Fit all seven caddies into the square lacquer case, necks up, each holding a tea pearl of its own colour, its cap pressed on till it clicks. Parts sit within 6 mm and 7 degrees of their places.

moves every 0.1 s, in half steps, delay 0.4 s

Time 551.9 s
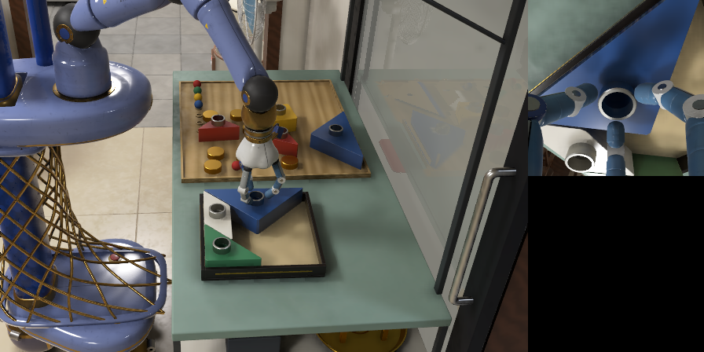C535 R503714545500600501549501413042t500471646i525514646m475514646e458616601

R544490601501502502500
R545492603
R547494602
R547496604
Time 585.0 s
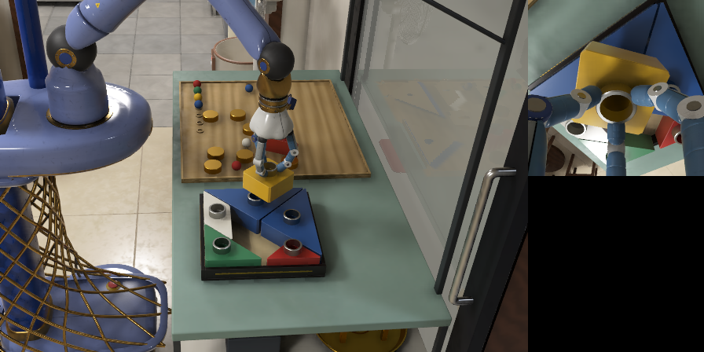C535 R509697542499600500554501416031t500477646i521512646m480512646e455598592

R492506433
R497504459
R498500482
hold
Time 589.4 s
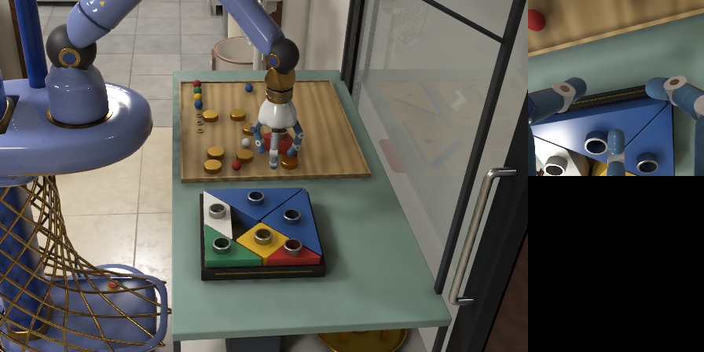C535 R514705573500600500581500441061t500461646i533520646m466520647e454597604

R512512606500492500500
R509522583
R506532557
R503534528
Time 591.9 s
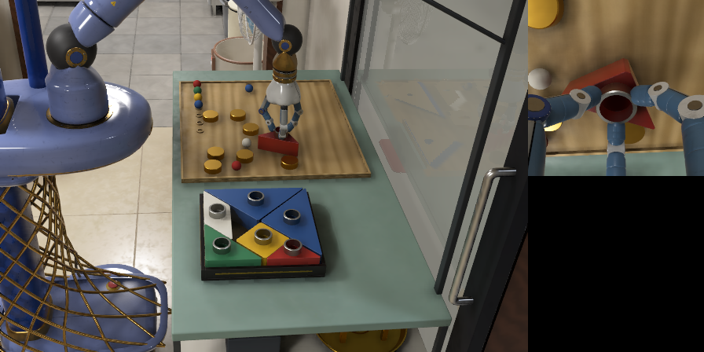C535 R519716616500600500589500455030t500477645i521512645m480512645e456603622

R482448426501522502500
R476462403501532502500
R475474394500538500500
R474484391498540501500
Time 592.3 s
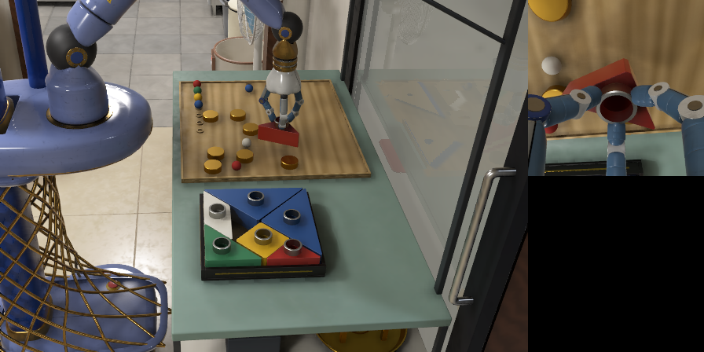C535 R518706613500600500587500451030t500477645i521512645m480512645e452599622

R474488391498540501500
R472494391501540502500
R472496391500542500500
R473498389498542501500
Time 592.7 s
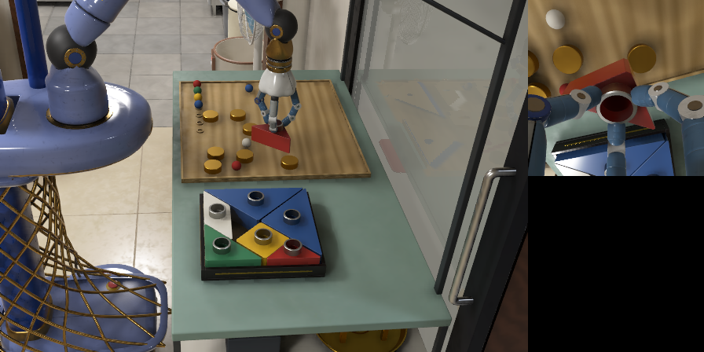C535 R513699594501600501573500432030t500477645i521512645m480512645e448593615

R473500389498540501500
R472502389498540501500e520514464
R472504391500540500500
R474504391500540500500
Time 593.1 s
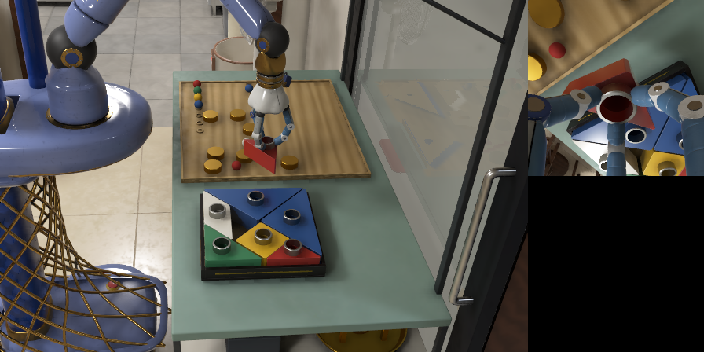C535 R508698571500600501550500413030t500477645i521512645m480512645e448592606

R472506391498540501500
R475506401498536501500
R479506417498528501500
R484504440499520498500
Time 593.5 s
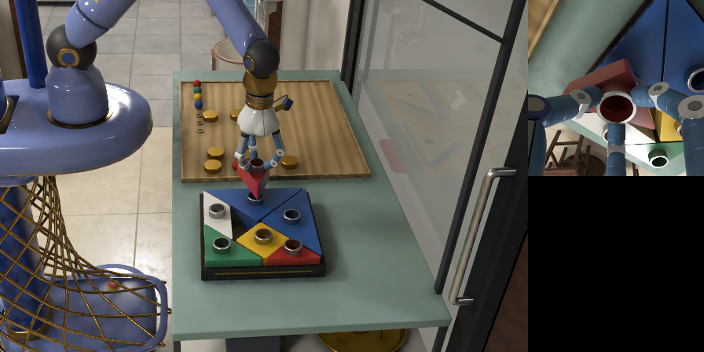C535 R502698548500600501523501403030t500477645i521512645m480512645e452595598

R490502463499512498500
R494500483
R499500496
hold
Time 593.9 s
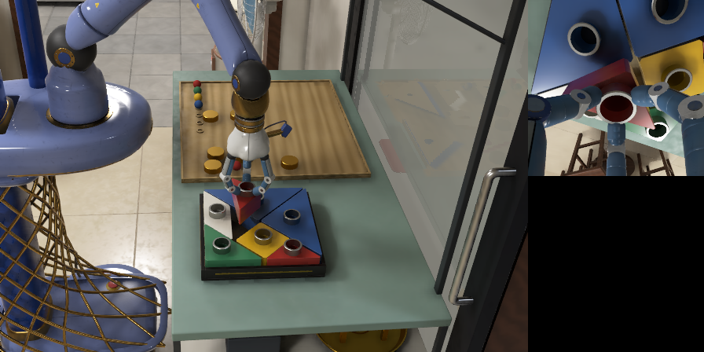C535 R497700528499600500499500400030t500477645i521512645m480512645e456600588

hold
R503506501498506501500
R503512501499510503500
R501520502
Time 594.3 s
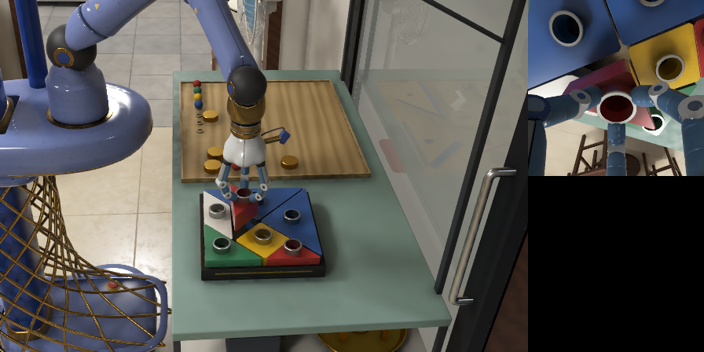C535 R496700525500600500496500400030t500477645i521512645m480512645e456601585

R501528502
R500534500
R500538500
R498538501
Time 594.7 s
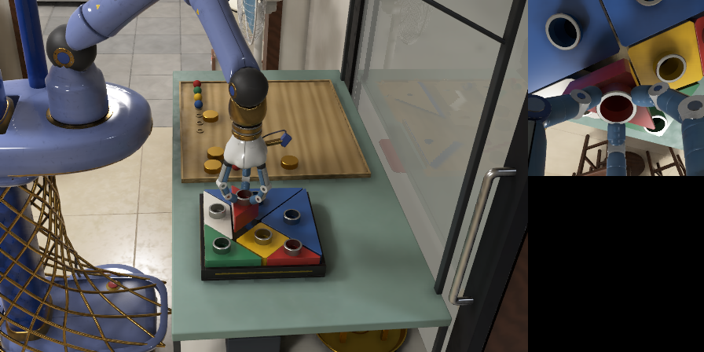C535 R497702525499600500491500400030t500477645i521512645m480512645e457602585

R500536500
R500530500i471485482m527483482
R500524500
R498516501
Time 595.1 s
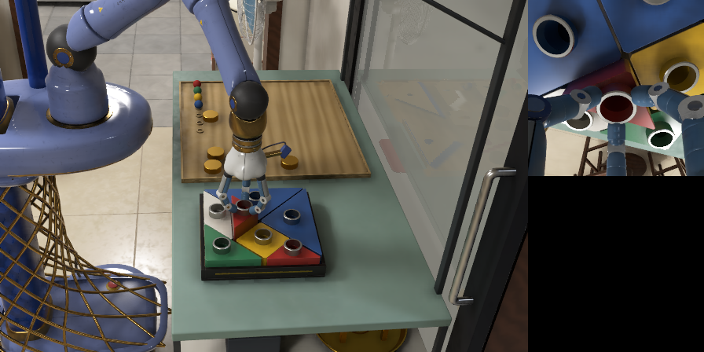C535 R497709525499600500491500400030t500477645i521512645m480512645e460605584

R498510501
R500504500
hold
R500500500
